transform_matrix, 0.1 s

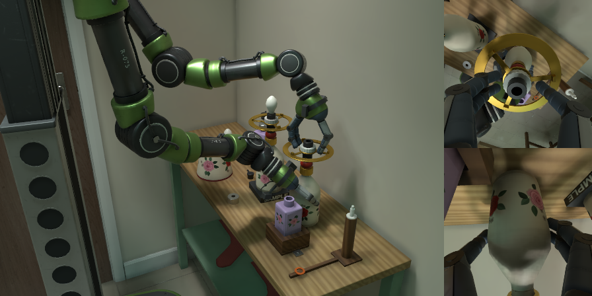R 587 -104 93, 66 17 -73, -25 97 0, 84, tips 0 -50 145, 12 51 146, -12 51 147. L 592 -103 254, -1 1 -100, 57 -82 -2, 56, tips 0 37 145, 12 -36 147, -12 -35 146. Base. Camera 100 -1099 792, 21 87 -44, 97 -25 -3
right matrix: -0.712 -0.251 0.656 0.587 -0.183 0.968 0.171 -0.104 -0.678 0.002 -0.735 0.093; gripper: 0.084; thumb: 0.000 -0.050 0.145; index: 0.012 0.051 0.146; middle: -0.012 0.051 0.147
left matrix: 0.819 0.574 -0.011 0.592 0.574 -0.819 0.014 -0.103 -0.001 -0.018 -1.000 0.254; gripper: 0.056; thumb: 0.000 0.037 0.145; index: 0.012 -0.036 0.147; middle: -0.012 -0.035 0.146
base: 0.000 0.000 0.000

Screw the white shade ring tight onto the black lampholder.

right matrix: -0.712 -0.251 0.656 0.587 -0.183 0.968 0.172 -0.104 -0.678 0.002 -0.735 0.093; gripper: 0.069; thumb: 0.000 -0.020 0.141; index: 0.012 0.026 0.144; middle: -0.012 0.026 0.145
left matrix: 0.818 0.576 -0.013 0.592 0.576 -0.817 0.018 -0.103 0.000 -0.022 -1.000 0.260; thumb: 0.000 0.038 0.145; index: 0.012 -0.035 0.147; middle: -0.012 -0.036 0.146
